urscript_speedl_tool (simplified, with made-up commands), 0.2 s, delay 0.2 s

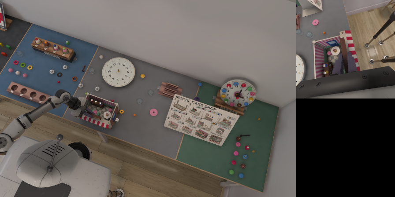R -287 1464 444, 55 81 -21, -35 -1 -94, 12. Base. Camera 1643, 3 94 35, 100 -3 0

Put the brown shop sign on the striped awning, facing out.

speedl(in_tool([-0.012, -0.003, 0.010, 0.00, 0.00, 0.00]), a=5)
rq_move(236)
set_base([0.000, 0.000, 0.00])
